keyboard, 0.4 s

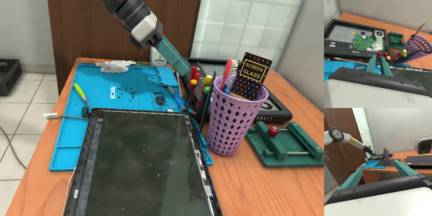R -540 87 95, 83 7 55, 55 -1 -84, 110. L 78 237 558, 75 66 -6, -3 -6 -100, 17. Camera 343, 6 54 84, 99 -12 0

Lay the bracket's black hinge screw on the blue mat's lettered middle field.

L> d5
